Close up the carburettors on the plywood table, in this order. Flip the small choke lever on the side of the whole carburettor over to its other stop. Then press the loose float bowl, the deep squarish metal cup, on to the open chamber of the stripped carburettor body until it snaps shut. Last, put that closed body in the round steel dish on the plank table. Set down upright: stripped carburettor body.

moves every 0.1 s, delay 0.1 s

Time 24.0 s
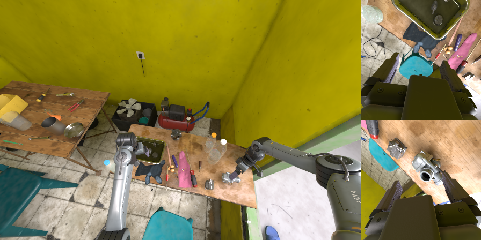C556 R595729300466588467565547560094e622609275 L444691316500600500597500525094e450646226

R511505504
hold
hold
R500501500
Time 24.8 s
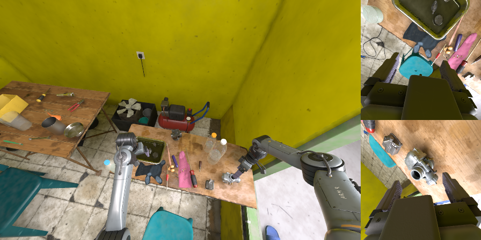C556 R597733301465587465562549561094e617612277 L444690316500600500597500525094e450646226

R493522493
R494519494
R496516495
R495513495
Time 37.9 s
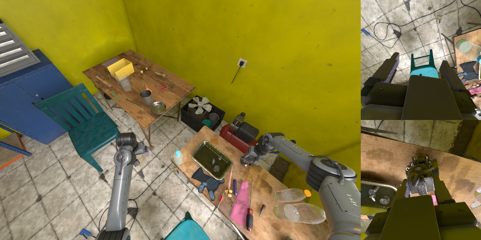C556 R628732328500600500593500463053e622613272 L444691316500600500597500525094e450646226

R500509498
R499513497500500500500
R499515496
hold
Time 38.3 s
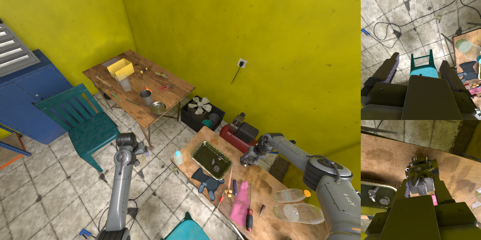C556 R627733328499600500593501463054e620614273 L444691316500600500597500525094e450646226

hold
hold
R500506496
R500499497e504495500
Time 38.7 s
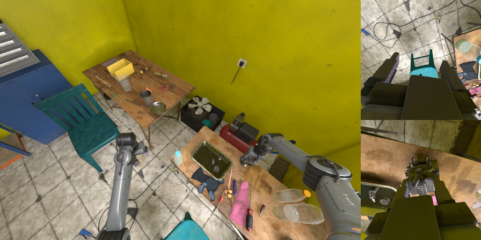C556 R627733328500600500593500463053e621614273 L444691316500600500597500525094e450646226

R500492498
R501483500
R501474503
R499469504
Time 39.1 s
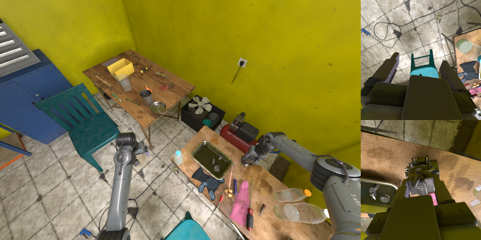C556 R627725327500600500593500463053e626608271 L444690316500600500597500525094e450646226

R490467507
R481468511
R478474513
R482482510
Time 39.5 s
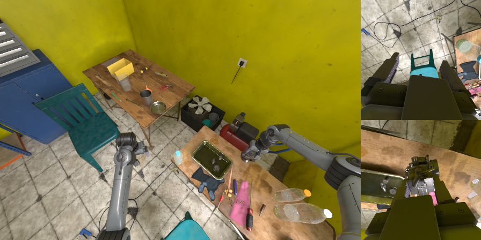C556 R621714331500600500593500463053e630602271 L444690316500600500597500525094e450646226

R490490505
hold
hold
R501499501
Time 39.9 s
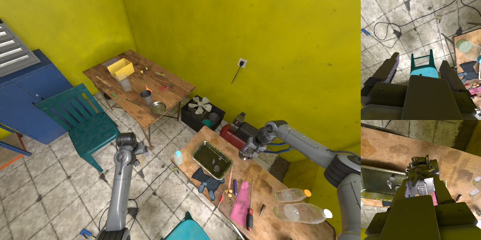C556 R618712333500600500593500463053e630602272 L444691316500600500597500525094e450646226

hold
hold
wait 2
B502502500
B507505501
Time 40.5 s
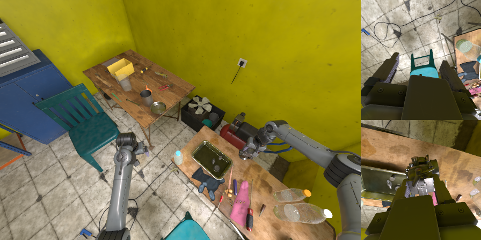C556 R618712333500600500593500463053e630602272 L444691315500600500597500525094e450646226

B512509502
B517512502
R499499501 B522516503
B527520503
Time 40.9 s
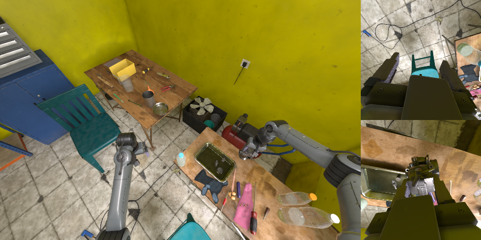C556 R618712333500600500593500463053e630602272 L444691315500600500597500525094e450646226

B531523504
B534526505
B538528505
B542531505
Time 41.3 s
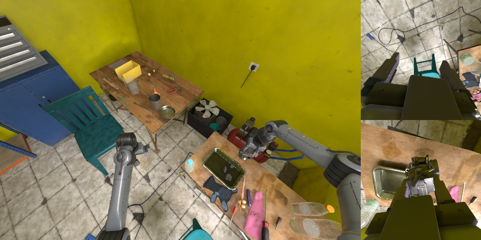C556 R618712332500600500593500463053e630602272 L444691315500600500597500525094e450646226

B546534506
B548536507
B550537507
B553539507
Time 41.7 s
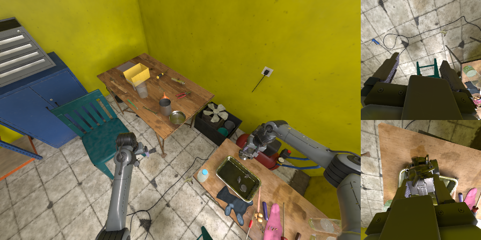C556 R618712333500600500593500463053e630602272 L444691316500600500597500525094e450646226

B555541507
B556542508
B556542508
B557542508
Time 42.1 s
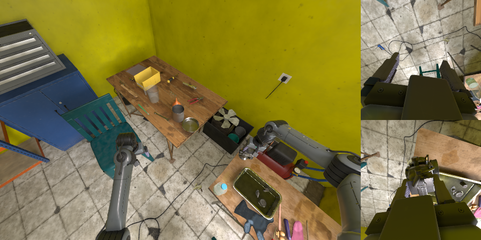C556 R618712333500600500593500463053e630602272 L444691316500600500597500525094e450646226

B557542507
B557543507
B557542508
B555541508
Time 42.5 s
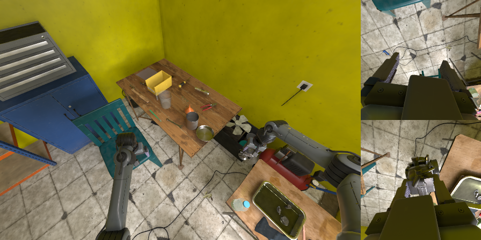C556 R618712333500600500593500463053e630602272 L444691316500600500597500525094e450646226

B553540507
B552539507
B549536507
B546534506
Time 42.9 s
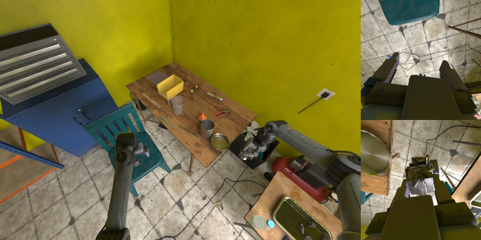C556 R618712333500600500593500463053e630602272 L444691316500600500597500525094e450646226

B543532505
B540530505
B536527505
B532524505
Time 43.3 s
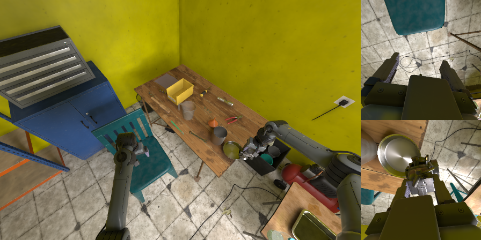C556 R618712333500600500593500463053e632602271 L444691316500600500597500525094e452646225

B528520504
B524517503
B519514502
B514511502
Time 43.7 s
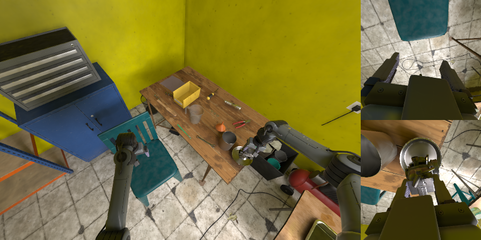C556 R618712333500600500593500463053e631602272 L444691316500600500597500525094e451646225

B509507501
B505503501
hold
hold
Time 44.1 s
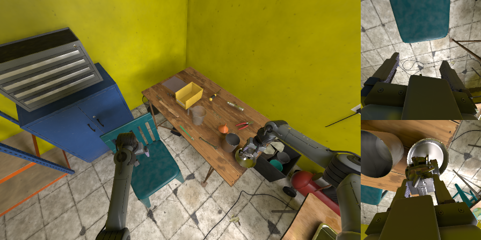C556 R618712333500600500593500463053e630602272 L444691316500600500597500525094e450646226

hold
hold
hold
hold
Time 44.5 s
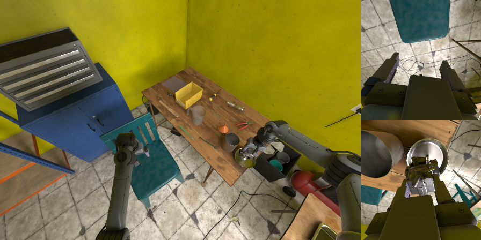C556 R618712333500600500593500463053e630602272 L444691316500600500597500525094e450646226

hold
R511506497
R519514494
R516520494
R507522498
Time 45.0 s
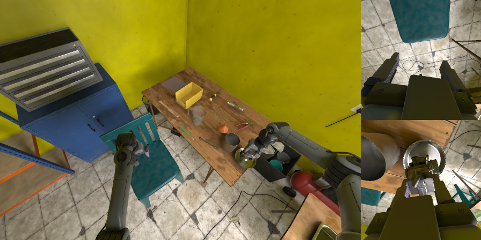C556 R623716331500600500593500463053e629604272 L444691316500600500597500525094e450646226

R501518500
R501512500
R501508500
R501507500
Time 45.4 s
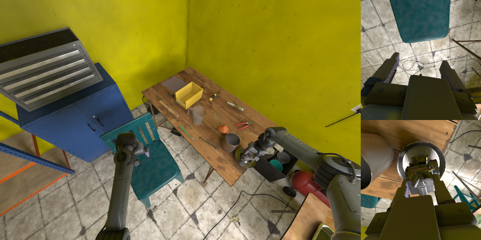C556 R624724331500600500593500463053e625608273 L444691316500600500597500525094e450646226

R500504501
hold
hold
hold
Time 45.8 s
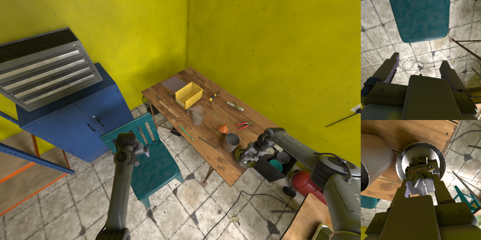C556 R624725331500600500593500463053e624609273 L444691316500600500597500525094e450646226

R500504500500500500527
hold
hold
hold
hold
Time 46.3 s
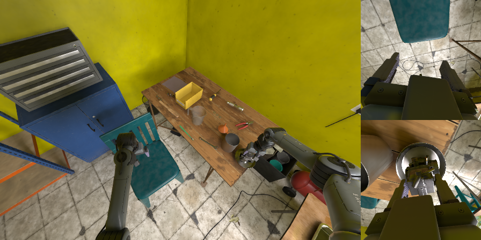C556 R624726331500600500593500463076e624609273 L444691316500600500597500525094e450646226

hold
hold
hold
R500485499
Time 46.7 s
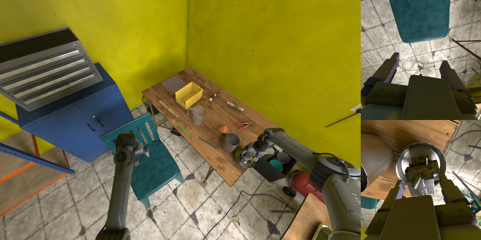C556 R624726331500600500593500463080e624609273 L444691316500600500597500525094e450646226

R499470498501500499500
R498463493504500498500
R495462488508500496500
R494465485510500495500
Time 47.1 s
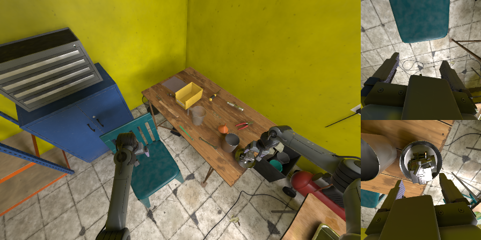C556 R623711328504600507593499463080e637599265 L444691316500600500597500525094e450646226

R492469486509500496500
R493481491506500498500
R497494497
hold
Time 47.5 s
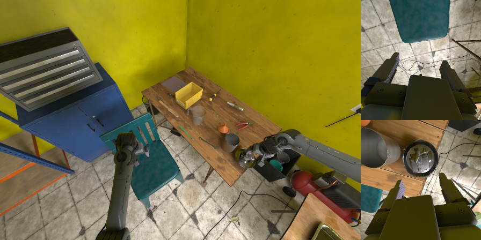C556 R621702324508598516593499463080e644591258 L444691316500600500597500525094e450646226

hold
hold
hold
hold
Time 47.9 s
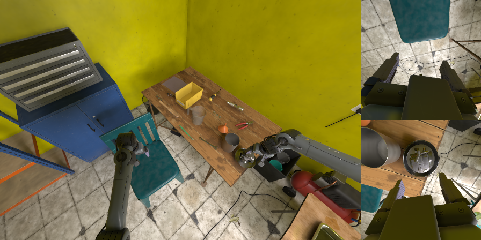C556 R621702324508598516593499463080e644591258 L444691316500600500597500525094e450646226

hold
hold
hold
hold
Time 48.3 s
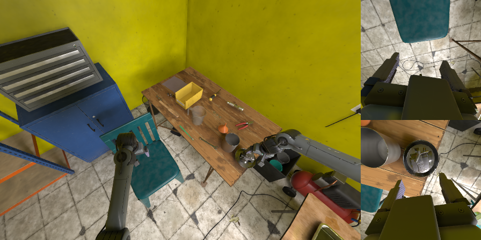C556 R621702324508598516593499463080e644591258 L444691316500600500597500525094e450646226

done
